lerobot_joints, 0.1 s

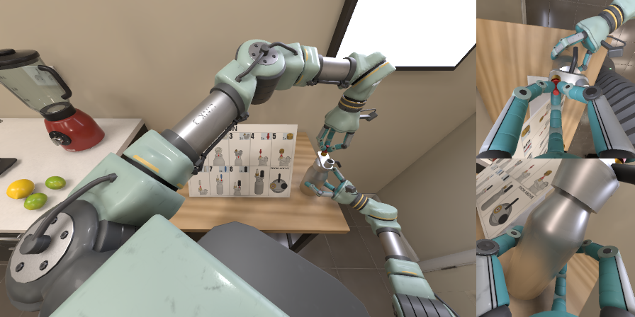R joints 37 16 -32 57 -77 74 154, 594 -12 897, 20 98 1, 98 -20 -1, 66, tips 0 -60 146, 19 25 142, -20 25 143. L joints 106 1 -111 56 -96 100 -93, 599 2 1047, 0 0 -100, -37 -93 0, 5, tips 0 11 146, 9 -5 146, -8 -4 146. Torso joints 390. Base. Head 33 47. Camera 94 42 1424, 57 37 -73, 54 -84 0
{"right_j1.pos": 37.0, "right_j2.pos": 16.1, "right_j3.pos": -31.8, "right_j4.pos": 57.2, "right_j5.pos": -76.7, "right_j6.pos": 73.7, "right_j7.pos": 154.0, "right_grip.pos": 47, "right_thumb_x.pos": 0.0, "right_thumb_y.pos": -60.4, "right_thumb_z.pos": 146.3, "right_index_x.pos": 18.8, "right_index_y.pos": 24.7, "right_index_z.pos": 142.5, "right_middle_x.pos": -19.7, "right_middle_y.pos": 24.9, "right_middle_z.pos": 142.9, "left_j1.pos": 106.4, "left_j2.pos": 1.3, "left_j3.pos": -111.0, "left_j4.pos": 55.7, "left_j5.pos": -95.7, "left_j6.pos": 100.0, "left_j7.pos": -92.7, "left_grip.pos": 3, "left_thumb_x.pos": 0.0, "left_thumb_y.pos": 11.4, "left_thumb_z.pos": 145.7, "left_index_x.pos": 9.0, "left_index_y.pos": -4.5, "left_index_z.pos": 146.0, "left_middle_x.pos": -8.4, "left_middle_y.pos": -4.3, "left_middle_z.pos": 146.4, "t1.pos": 389.5, "forward.pos": 0.0, "left.pos": 0.0, "turn_left.pos": 0.0, "pan.pos": 32.7, "tilt.pos": 47.0}

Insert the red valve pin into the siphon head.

{"right_j1.pos": 36.9, "right_j2.pos": 16.1, "right_j3.pos": -31.9, "right_j4.pos": 57.0, "right_j5.pos": -76.9, "right_j6.pos": 73.6, "right_j7.pos": 153.8, "right_grip.pos": 36, "right_thumb_x.pos": 0.0, "right_thumb_y.pos": -45.8, "right_thumb_z.pos": 147.0, "right_index_x.pos": 18.7, "right_index_y.pos": 18.4, "right_index_z.pos": 141.9, "right_middle_x.pos": -21.5, "right_middle_y.pos": 16.3, "right_middle_z.pos": 142.4, "left_j1.pos": 106.0, "left_j2.pos": 1.3, "left_j3.pos": -111.1, "left_j4.pos": 55.6, "left_j5.pos": -95.8, "left_j6.pos": 99.7, "left_j7.pos": -92.6, "left_grip.pos": 0, "left_thumb_x.pos": 0.0, "left_thumb_y.pos": 2.2, "left_thumb_z.pos": 141.0, "left_index_x.pos": -4.0, "left_index_y.pos": 3.0, "left_index_z.pos": 137.4, "left_middle_x.pos": 3.6, "left_middle_y.pos": 2.8, "left_middle_z.pos": 139.2, "t1.pos": 389.4, "forward.pos": 0.0, "left.pos": 0.0, "turn_left.pos": 0.0, "pan.pos": 32.7, "tilt.pos": 47.0}
